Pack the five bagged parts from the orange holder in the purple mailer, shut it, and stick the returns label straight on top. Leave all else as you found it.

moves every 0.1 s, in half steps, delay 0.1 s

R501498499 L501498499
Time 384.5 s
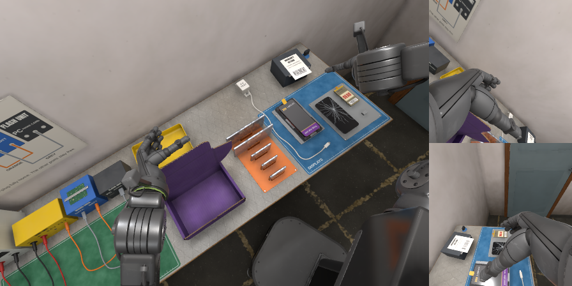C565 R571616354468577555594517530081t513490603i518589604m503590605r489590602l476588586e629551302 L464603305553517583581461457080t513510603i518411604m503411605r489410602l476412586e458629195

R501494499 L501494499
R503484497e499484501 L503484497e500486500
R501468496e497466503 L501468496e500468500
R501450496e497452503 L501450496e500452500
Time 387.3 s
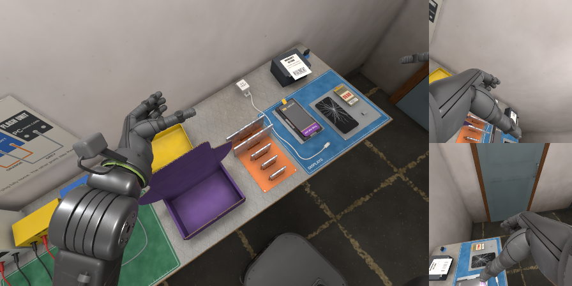C565 R591586328482577561598516508081t513490603i518589604m503590605r489590602l476588586e635522267 L475574304571516569569461439080t513510603i518411604m503411605r489410602l476412586e445600201

hold
hold
hold
hold
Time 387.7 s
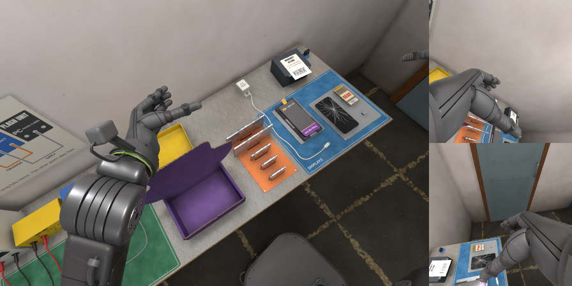C565 R592587330482577561598517508081t513490603i518589604m503590605r489590602l476588586e635522266 L476574307570517569569461439080t513510603i518411604m503411605r489410602l476412586e445600201

hold
hold
hold
hold
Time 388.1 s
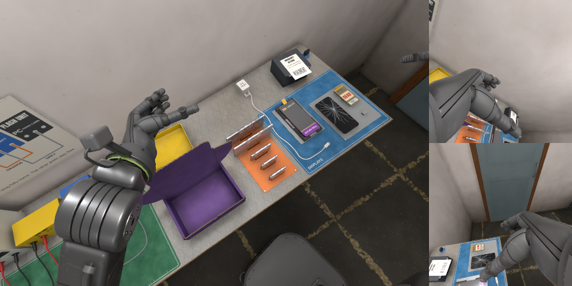C565 R591587330482577561598517508081t513490603i518589604m503590605r489590602l476588586e635522266 L476574306570517569569461439080t513510603i518411604m503411605r489410602l476412586e445600201

hold
hold
hold
R499504496499502504500
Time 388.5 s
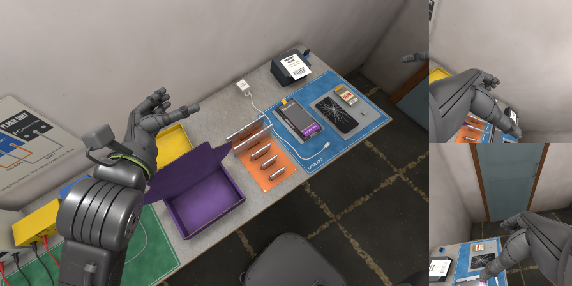C565 R592587329482577561598517508081t513490603i518589604m503590605r489590602l476588586e635522266 L476574306570517569569461439080t513510603i518411604m503411605r489410602l476412586e445600201

R496514493491506514500
R489530489483510528500e515516513
R479546481473518546500e524526519
R464558474462526565500e534536526
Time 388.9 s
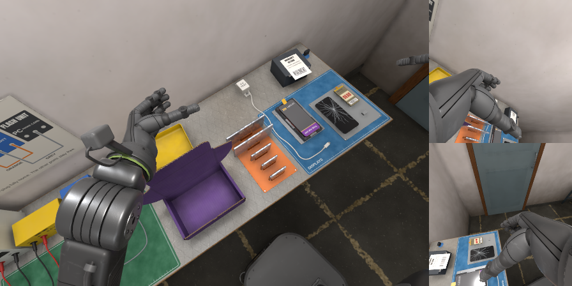C565 R590591328476579557596528502081t513490603i518589604m503590605r489590602l476588586e637524267 L476574306570517569569461439080t513510603i518411604m503411605r489410602l476412586e445600201

R445562470454534581500e541550533
R423556467442542595500e548562540
R401540468434552610500e549576547
R384516476424564616500e549588553
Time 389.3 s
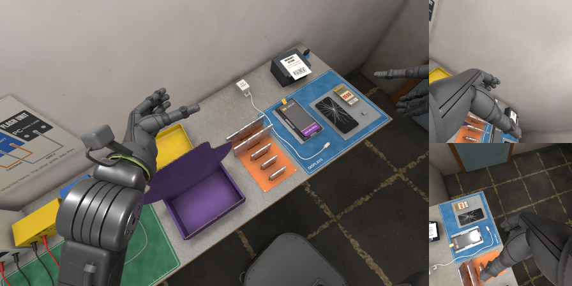C565 R578601323447573543568567469081t513490603i518589604m503590605r490590602l476588586e644531272 L476574306570517569569461439080t513510603i518411604m503411605r489410602l476412586e445600201

R376490493414574621500e543600559
R377466517404584622500e533610563
R386450550391592617500e523616567
R403450581380598609500e513624568
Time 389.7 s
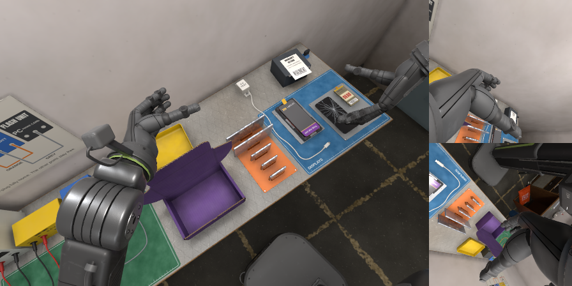C565 R556599323422545543488556418081t513490603i518589604m503590605r490590602l476588586e651547282 L476574306570517569569461439080t513510603i518411604m503411605r489410602l476412586e445600201

R424468608369598597500e496626571
R441502622359596582500
R449542625352590566500
R449584611349580549500
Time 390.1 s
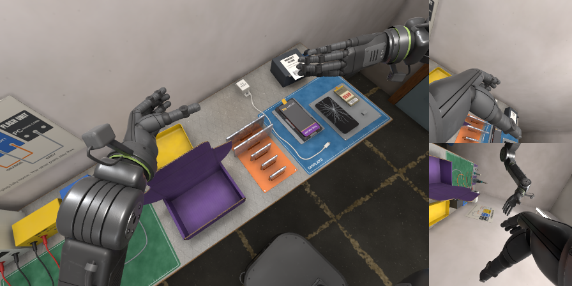C565 R542595343428543555431464438081t513490603i518589604m503590605r490590602l476588586e652568294 L476574307570517569569461439080t513510603i518411604m503411605r489410602l476412586e445600201

R445618584350570532500
R440638550354558519500
R435644516360546508500
R432640485371534500500
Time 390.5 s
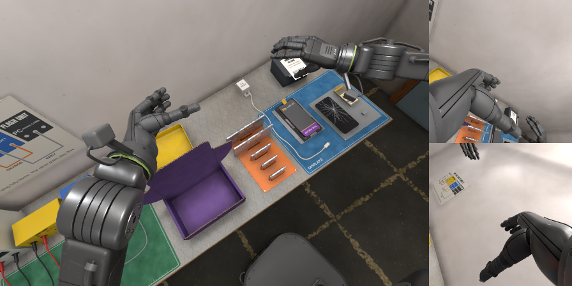C565 R533617356436571529433430523081t513490603i518589604m503590605r490590602l476588586e643587304 L476574307570517569569461439080t513510603i518411604m503411605r489410602l476412586e445600201

R433626460386524494500
R438608446403516489500
R448586441418510488500
R460562444435506488500
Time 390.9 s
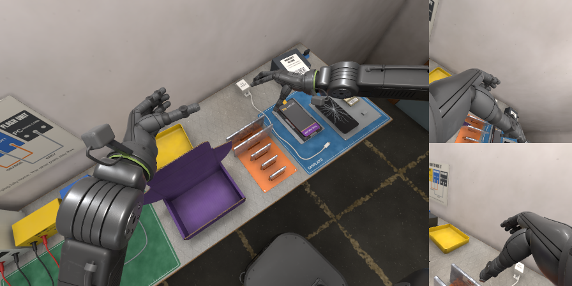C565 R521639349440578484438467571081t513490603i518589604m503590605r490590602l476588586e632598311 L476574306570517569569461439080t513510603i518411604m503411605r489410602l476412586e445600201

R472542454455502491500
R483524469473500493500
hold
hold
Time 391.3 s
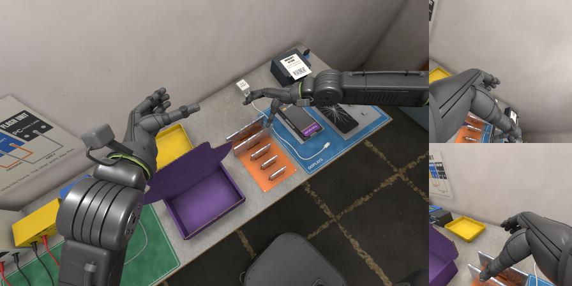C565 R516647341443574464438490578081t513490603i518589604m503590605r490590602l476588586e625602313 L476574306570517569569461439080t513510603i518411604m503411605r489410602l476412586e445600201

hold
R500498497
hold
R499500499t500503501i500497501m500497500r500497500l500498501 L500502494t500497501i500503501m500503500r500503500l500502501
R496510501t500509501i500491501m500491500r500491500l500494503 L493510484500502508500t500492501i500509501m500509500r500509500l500506503
R493522507t500512501i500488501m500488500r500488500l500492504 L485522473500502517500t500488501i500512501m500512500r500512500l500508504
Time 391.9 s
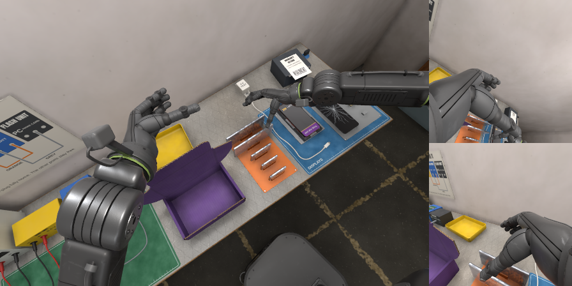C565 R516648342444574464438491578080t513493604i518585605m503586605r490586602l476585587e624602314 L476575306570518569569462439079t513507604i518415605m503414605r490414602l476415587e445600200

R487542515t500512500i500488500m500488500r500488500 L474538459501504527500t500488500i500512500m500512500r500512500
R481556524501502501500t500511500i500489500m500488500r500488500l500494503 L465552447501504535500t500489500i500510500m500512500r500512500l501506503
R478562527t500512500i500489500m500488500r500488500l500491502 L460560439500506540500t500489500i500511500m500512500r500512500l501509502
R480560528t500513500i500489500m500488500r500488500l500486502 L460562436499506542500t500487500i500511500m500512500r500512500l500510502
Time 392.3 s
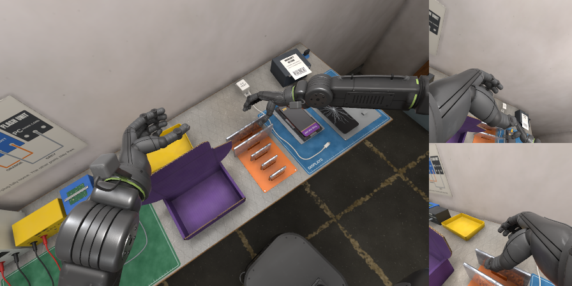C565 R514655345443574464438491578052t513506605i518571606m503572605r490572602l476578591e621606314 L471582299568529568574474437053t513494605i518429606m503428605r490428602l477422591e443602193

R486550522t500511500i500490500m500489500r500490500l500488500 L461562437499508542500t500489500i500511500m500511500r500510500l500512500
R490534515t501511498i500494499m500497499r500495500l500492500 L461564437499506542500t500494499i500503499m500502499r500505500l499508499
R496518507t500499500i500497500m500498500l501500500 L463562439499506542500t502479494i500511497m500506498r500503500l499506498
Rt500499500i500499500r500498500l500497500 L464562437501506541500t500498500i500502500m500502500l500494499
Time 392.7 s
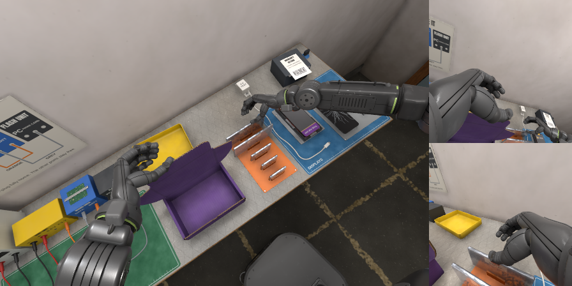C565 R511664349443574464438490578028t513520604i518560605m503562605r490561602l477564592e615612314 L463594288560546565576494435030t513481604i518439605m503438605r490439602l477437592e442604178

R501500499t501514496i500491498m500494499 L464562437501508541500t501491498i500507499m500504500l500498500
Rt500502500i500499500m500498500r500499500l500499500 L461564437499508542500t502480492i499513496m500508498l500502500e508490417
Rt501511498i500494499m500497499l500499500 L461564437499506542500t499506502i500497501m500499501e511486422
Rt499493502i500504501m500501501 L463564439499506542500m500497501e514486425
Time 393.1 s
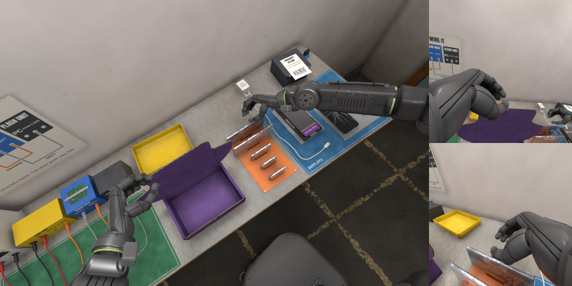C565 R511664349443574465439490578019t513525603i518556605m503558605r490560602l477562592e614613314 L456606277549560563572514432002t514463599i517451602m503446603r490440602l477437592e443604163

L464564437499506542500e516486428
L464564437499506542500t500507501e519486431
L464564437499506542500e519480437
Ri500501500 L465564439499506542500
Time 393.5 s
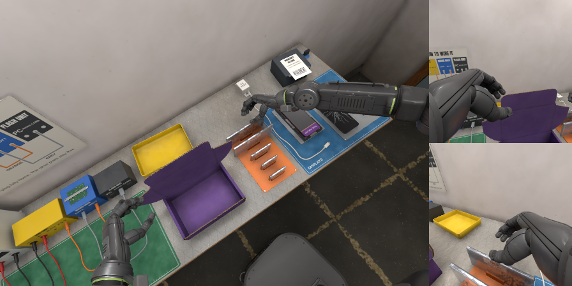C565 R511664349443574465439490578026t513520604i518558605m503559606r490560602l477561592e614613314 L448618267533571562563532429026t513480605i518441606m503441605r490440602l477438592e445602149

L464564440500506540500
L467562443501506538500
L474550453500504531500
L482538464498504524500
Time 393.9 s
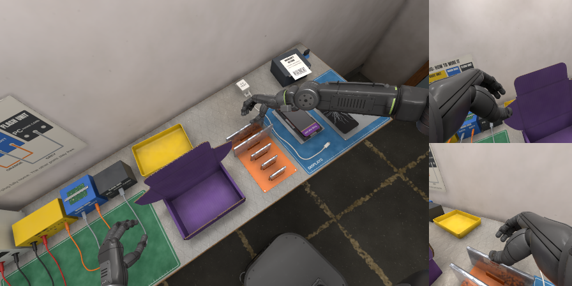C565 R511664349443574465439490578027t512520605i518559605m503559606r490560602l477561592e614613314 L441630256517577562551547428027t513480605i518441606m503441605r490440602l477438592e449598139

L493520479
L499508490
hold
hold
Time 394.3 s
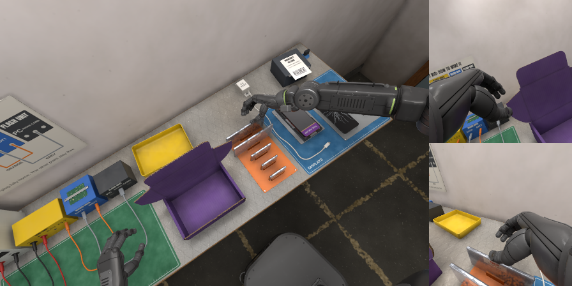C565 R511664349443574465439490578027t512520605i518559605m503559606r490560602l477561592e614613314 L439633253512579561546550427027t513480605i518441606m503441605r490440602l477438592e451598136

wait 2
L503498497
R503496497
L503498497
hold
L503498497501500501500
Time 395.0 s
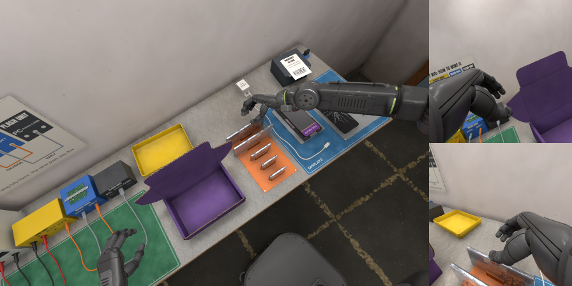C565 R511664349443574465439490578027t512520605i518559605m503559606r490560602l477561592e614613314 L439633253512579561546550426027t513480605i518441606m503441605r490440602l477438592e451598136

hold
hold
R500506497
R499518496
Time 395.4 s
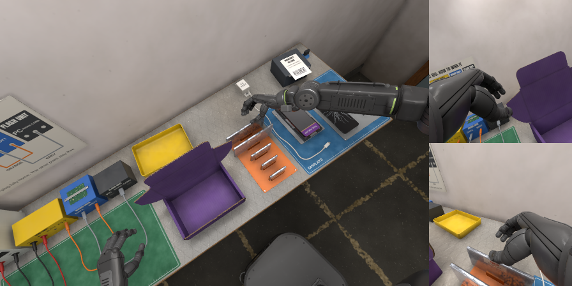C565 R511664349443574465439490578027t512520605i518559605m503559606r490560602l477561592e614613314 L439633253512578561546550427027t513480605i518441606m503441605r490440602l477438592e451598135

R496536496
R494554494 L501500499
R493564493
R494566491
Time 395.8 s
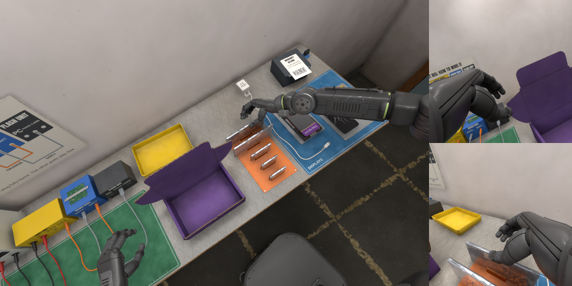C565 R510671348443574464438490578027t512520605i518559605m503559606r490560602l477561592e612616313 L439633253512578561546550427027t513480605i518441606m503441605r490440602l477438592e451598135

R496556493
R499544496
R501526499
R501514499
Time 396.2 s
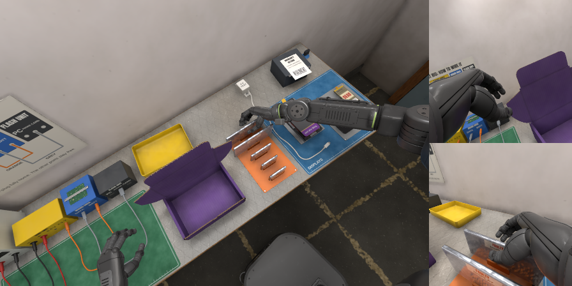C565 R509681347443574464438490578027t512520605i518559605m503559606r490560602l477561592e609624310 L439633253512578561546550427027t513480605i518441606m503441605r490440602l477438592e451598136

hold
hold
R501498499
Rt500501500m500499500r500499500l500499500
Rt500505500i500495500m500494500r500495500l500495500
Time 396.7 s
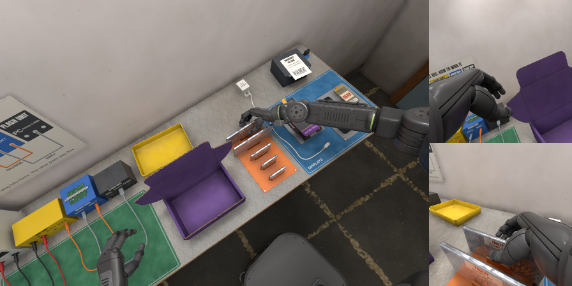C565 R509682348443574465439490578027t512520605i518559605m503559606r490560602l477561592e608625309 L439633253512578561546550427027t513480605i518441606m503441605r490440602l477438592e451598136

hold
Rt500505500i500495500m500494500r500495500l500495500
Rt500504500i500495500m500494500r500495500l500495500
Rt500504500i500495500m500494500r500495500l500494500
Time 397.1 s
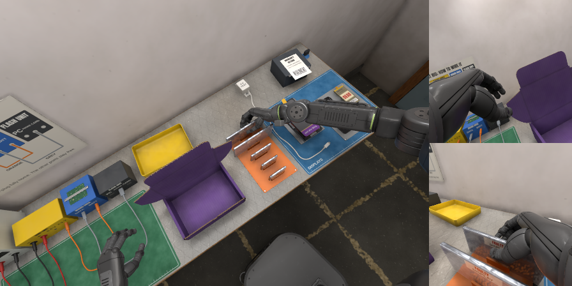C565 R509682348443574465439490578015t513525605i518554605m503552606r490554602l477555592e608625309 L439633253512578561546550427027t513480605i518441606m503441605r490440602l477438592e451598136

Rt500505500i500495500m500494500r500495500l500494500
Rt500505500i500495500m500494500r500495500l500494500
Rt500505500i500495500m500494500r500495500l500494500
Rt500500499i500494500m500499499r500494500l501495500
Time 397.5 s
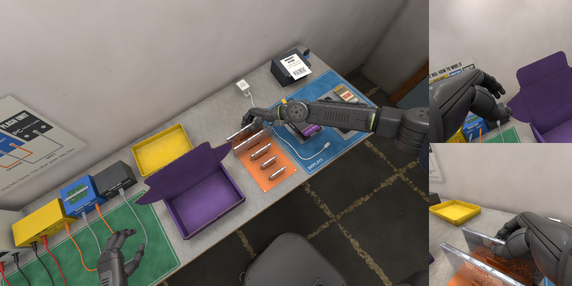C565 R509682348443574465439490578005t513529605i518548606m503546606r490548602l476548592e608625309 L439633253512578561546550427027t513480605i518441606m503441605r490440602l477438592e451598136

Rt500507498i500497499m500497498r500493500l501495500
Rt501516494i499494497m500495497
Rt503524490i499491495m500493497r501496498
R501488499t503524490i499490495r501495497e500486508
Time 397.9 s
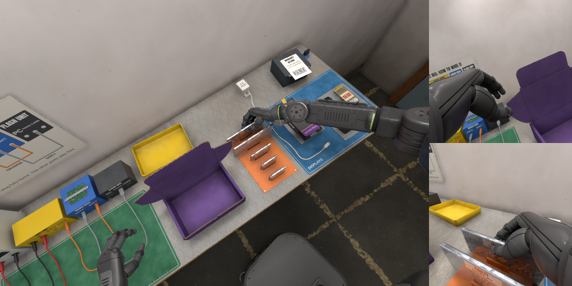C565 R509682348443574465439490578003t513530605i517546605m503545606r489543604l477542592e608625309 L439633253512578561546550427027t513480605i518441606m503441605r490440602l477438592e451598136

R501472499i500489495m501493496l500499500
R503446497r501495498
R506422497t502523490
R511400494m501493497
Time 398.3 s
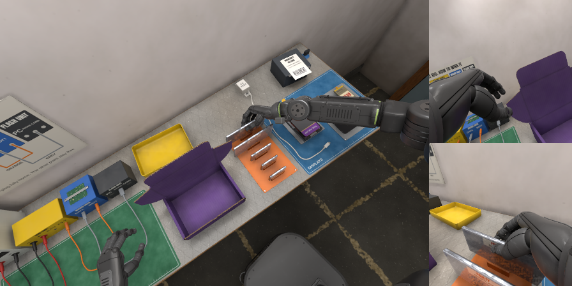C565 R509676348443574465439490578002t514530604i519546605m503545605r490542603l477542592e609621311 L439633253512578561546550427027t513480605i518441606m503441605r490440602l477438592e451598136

R517386486499500499500
R530402462494500497500
R548436431489500494500
R561470405486500491500
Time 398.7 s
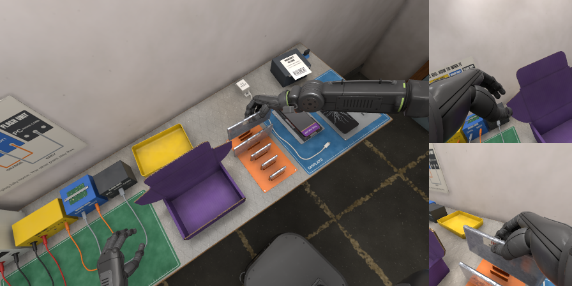C565 R513659344444574464439492579002t514530604i519547605m504544606r490542603l477541592e617608315 L439633253512578561546550427027t513480605i518441606m503441605r490440602l477438592e451598136

R566488390483500491500
R548496383482498490500
R521502379479498490500
R477508388478496488500
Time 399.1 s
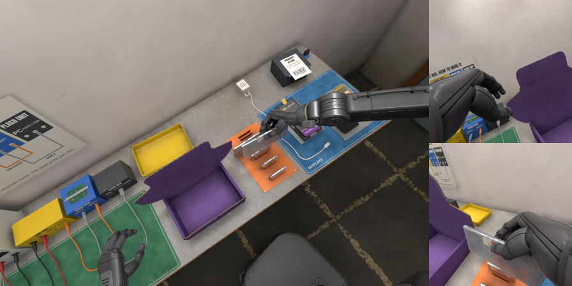C565 R523656325448574457439503579002t514530604i519547605m504544606r490542602l477541592e630602311 L440633253512578561546550427027t513480605i518441606m503441605r490440602l477438592e451598136

R436510403479496490500e445542515
R405512420480496491500
R392512429483496491500t500522490i498488495m500494497
R389512435483496491500
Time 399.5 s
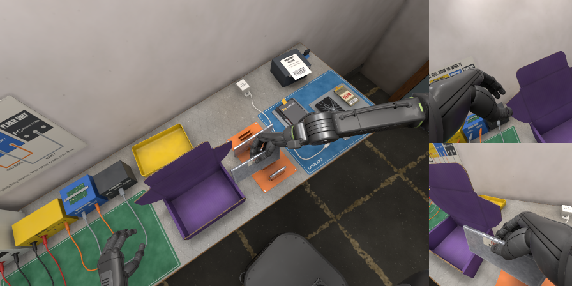C565 R511659308453570447438517577002t514531604i519547605m504544606r490542602l477541592e623608313 L439633253512578561546550427027t513480605i518441606m503441605r490440602l477438592e451598136

R389510438483498491500
R388510436483498494500
R388510436483498494500e377536491
R392510438485498493500e380528486
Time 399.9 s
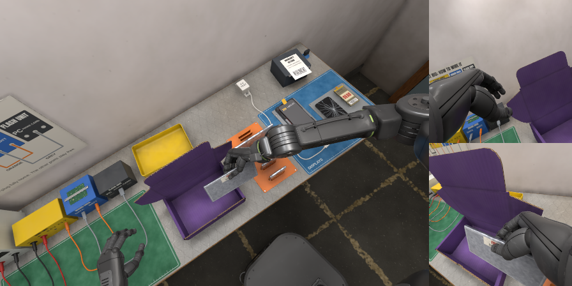C565 R491661297458566438438528573002t514531604i518547605m503544606r490541602l477541592e602619314 L439633253512578561546550427027t513480605i518441606m503441605r490440602l477438592e451598136

R397510444486498494500e383520480
R414510452489498494500t499521491
R437506464492500497500
R464502477494500497500
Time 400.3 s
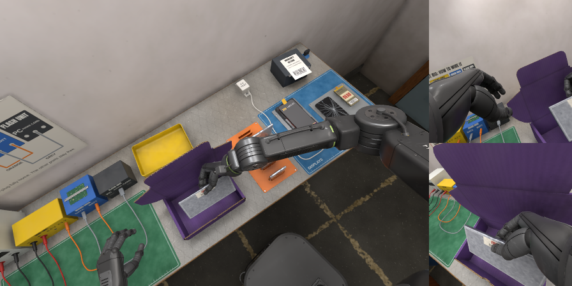C565 R473663287462562432438537569002t514531604i518547605m503544606r490541602l477541592e582623311 L439633253512578561546550427027t513480605i518441606m503441605r490440602l477438592e451598136

R485500490
hold
hold
R503498500
